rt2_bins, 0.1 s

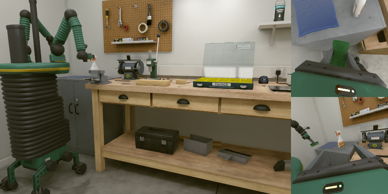R 248 -339 893, 85 52 -7, 52 -85 2, 110. L 454 179 846, 38 -7 -92, -41 -90 -10, 48. Base. Camera -1326 -1605 879, 90 40 -17, 41 -91 -1

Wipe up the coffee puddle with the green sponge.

0 128 128 128 128 128 128 0 128 128 128 128 128 128 149 124 129 128
